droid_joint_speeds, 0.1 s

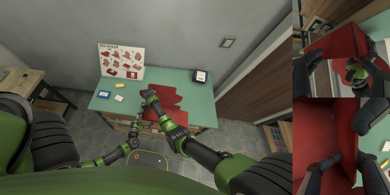R joints -34 21 59 -14 -87 -52, 510 90 26, 6 42 -91, 1 91 42, 5, tips 0 -8 143, 12 13 145, -12 13 145. L joints -43 -27 90 -102 -48 0, 403 56 72, 75 -51 -42, 64 73 25, 89, tips 0 54 145, 12 -53 147, -12 -53 147. Torso joints 796. Base. Camera 98 13 935, 48 8 -87, 17 -99 0

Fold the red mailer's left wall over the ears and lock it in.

[0.00, 0.02, -0.04, 0.00, 0.01, 0.00, 1.00, 0.000, -0.030, 0.018, 0.000, 0.021, 0.011, 0.000, 0.026, 0.011, -0.03, 0.09, -0.22, -0.09, -0.05, 0.16, 0.29, 0.000, 0.000, 0.000, 0.000, 0.000, 0.000, 0.000, 0.000, 0.000, -0.001, 0.000, 0.000, 0.00]
